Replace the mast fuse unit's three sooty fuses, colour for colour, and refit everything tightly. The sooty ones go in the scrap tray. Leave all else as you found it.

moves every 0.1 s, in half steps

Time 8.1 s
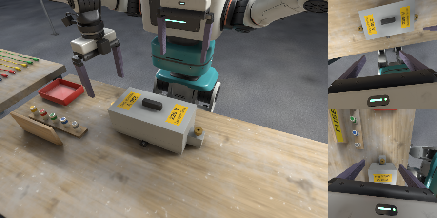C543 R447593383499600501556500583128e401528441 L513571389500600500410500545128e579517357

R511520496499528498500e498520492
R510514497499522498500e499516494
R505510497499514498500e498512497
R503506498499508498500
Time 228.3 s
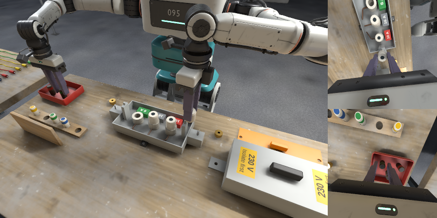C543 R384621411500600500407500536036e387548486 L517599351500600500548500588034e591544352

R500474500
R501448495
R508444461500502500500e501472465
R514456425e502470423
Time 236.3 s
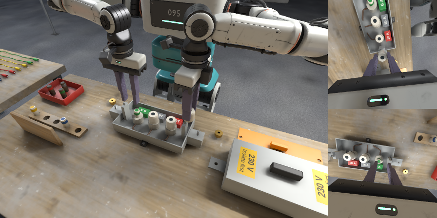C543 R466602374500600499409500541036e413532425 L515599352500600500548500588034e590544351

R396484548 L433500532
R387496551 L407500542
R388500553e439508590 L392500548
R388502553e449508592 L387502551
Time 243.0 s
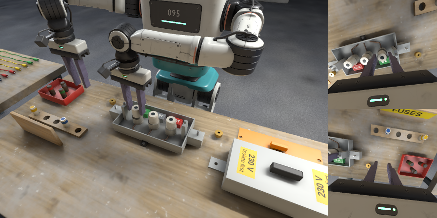C543 R419601395500600500409500541036e389538465 L472614372500600500409500541044e544551354

L500500500500390500500
L500500500500390500500
L500500500500390500500
L500500500498388501500
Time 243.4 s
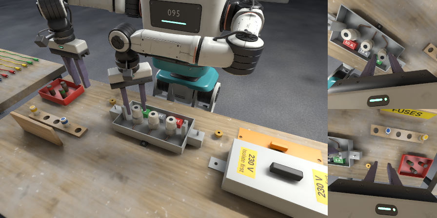C543 R419601395500600500409500541036e389538465 L472614372500600500408500460044e544551354

L500500500498388501500
L500500500500390500500
L500500500500390500500e500494500
L500500500500390500500
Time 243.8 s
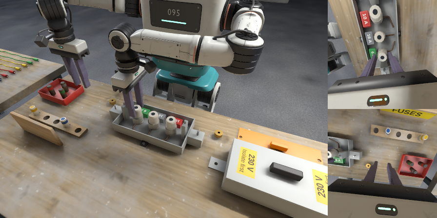C543 R419601395500600500409500541036e389537465 L472614372500600500468500405044e544550354

L500500500500390500500
L500502500500390500500
L500500500498390501500
L500500500498388501500
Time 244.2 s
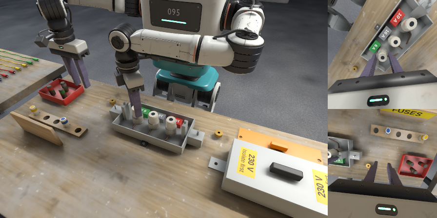C543 R419601395500600500409500541036e389537465 L472614372500600500549500413044e544550354

L500500500500388500500
L500500500500390500500
L500500500500398500460
L500500500498436501460
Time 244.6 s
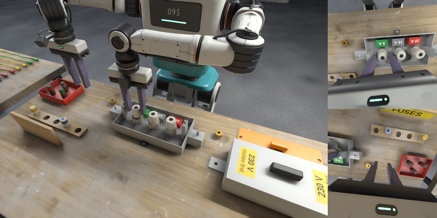C543 R419601395500600500409500541036e389537465 L472614372500600500596500472044e544550354

L500500500500476500460
hold
L500500500500500500490
L500500500500502500490
L500500500500508500490
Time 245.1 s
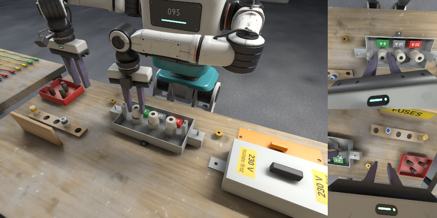C543 R419601395500600500409500541036e389537465 L472614372500600500597500476035e544550354

L500500500500546500500
L500500500500588500500
L500500500500608500500
L500500500500610500500
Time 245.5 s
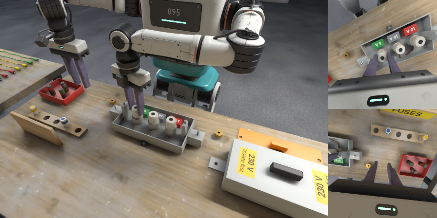C543 R419601395500600500409500541036e389537465 L472614372500600500570500429035e545550354

L498500501500610500500
L498500501500612500500
L498500501500612500500
L498500501500610500500
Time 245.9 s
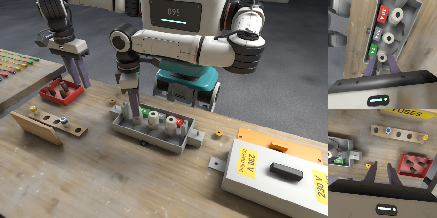C543 R419601395500600500409500541036e389537465 L472614371500600500494500400035e545550354

L498500501500610500500
L498500501500612500500
L498500501500612500500
L498500501499610498500
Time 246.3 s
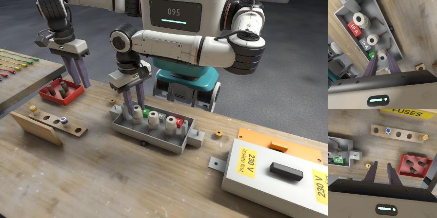C543 R419601395500600500409500541036e389537465 L472614371499600500422500438035e545551353

L499500503499610498500
L499500503500610500500
L499500503502612499500
L499500503502612499500
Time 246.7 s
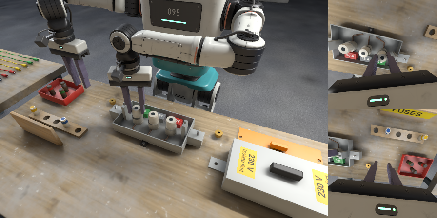C543 R419601395500600500409500541036e389537465 L472614371500600500401500516035e545551354

L499500503500610500500
L499500503499610498500
L501500502499612498500
L501500502499612498500
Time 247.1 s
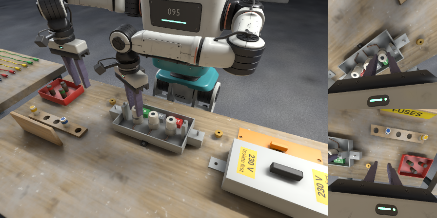C543 R419601395500600500409500541036e389537465 L472614371499600500446500584035e545551354

L501500502499610498500
L501500502499602498510
L501500502499564498509
L501500502499524498500
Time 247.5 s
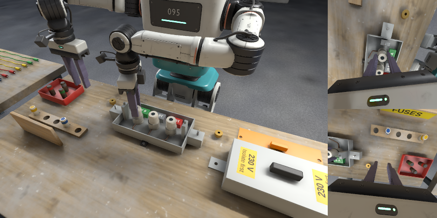C543 R419601395500600500409500541036e389537465 L471615371500600500511500599035e545551354

hold
hold
hold
hold
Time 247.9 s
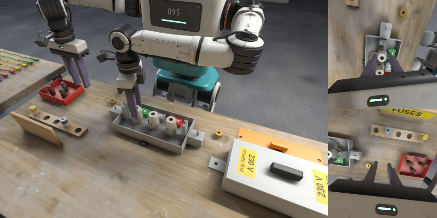C543 R419601395500600500409500541036e389537465 L472614372500600500513500599044e544551354

hold
L499500498500454500500
L500500500500406500500
L500500500500390500500
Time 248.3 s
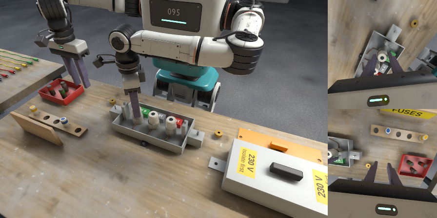C543 R419601395500600500409500541036e389537465 L472614372500600500469500595044e544551354

L500500500500390500500
L500500500500390500500
L500500500500390500500
L500500500498390501500
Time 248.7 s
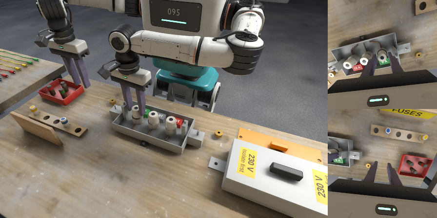C543 R419601395500600500409500541036e389537465 L472614372500600500414500550044e544551354

L500500500498388501500
L500500500500388500500
L500500500501390502500
L500500500501390502500
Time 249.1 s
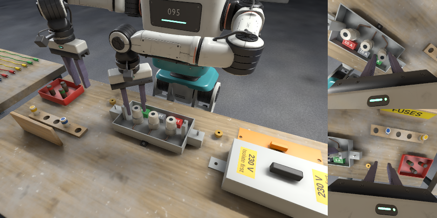C543 R419601395500600500409500541036e389537465 L472615372500600500408500460044e544551354

L500500500500390500500
L500500500500390500500
L500500500500390500500
L500500500500388500500
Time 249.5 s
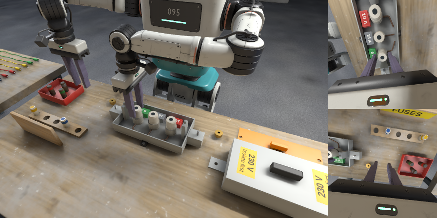C543 R419601395500600500409500541036e389537465 L472615372500600500458500409044e544551354

L500500500500388500500
L500500500500390500500
Re502500499 L500500500500390500500e500492500
L500500500500390500500
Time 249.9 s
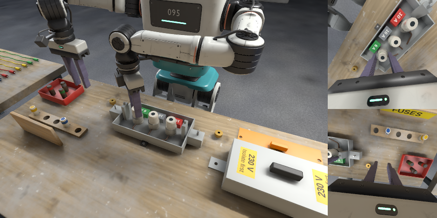C543 R419601395500600500409500541036e389537465 L472615372500600500549500413044e544550354

L500498500498390501500
L500498500498390501500
L502500499500396500500
L502500499500436500500
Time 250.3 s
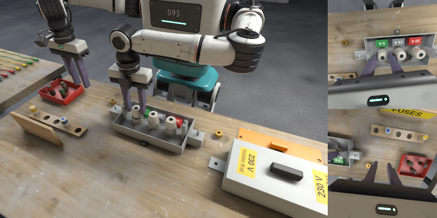C543 R419601395500600500409500541036e389537465 L472614371500600500596500472044e545550354

L500500500500478500500
hold
L500502500500500500460
L500502500500500500460
